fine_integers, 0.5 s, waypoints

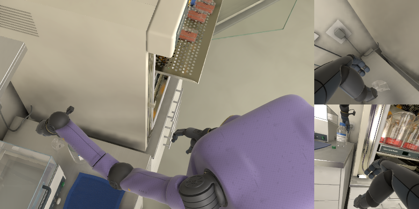R 336 99 921, -1 52 -86, 92 33 19, 60, tips 17 2 106, 26 78 107, 7 78 107. L 574 558 1044, -10 -10 -99, -72 -68 14, 44, tips 17 -11 106, 26 -70 106, 7 -70 106. Camera -178 545 2505, 41 -25 -88, -47 -88 3
33581,9941,92090,-15308,-23043,-6349,6019,1670,237,10581,2632,7816,10659,718,7816,10659,57362,55835,104361,27679,-11874,-804,4395,1685,-1066,10581,2632,-7021,10627,718,-7021,10627

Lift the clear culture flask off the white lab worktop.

33571,9940,92072,-15347,-23052,-6371,5991,1684,232,10515,2632,7861,10652,718,7743,10660,56724,55759,100667,27402,-12578,-934,3270,1685,-1947,10548,2632,-6415,10624,718,-6660,10629
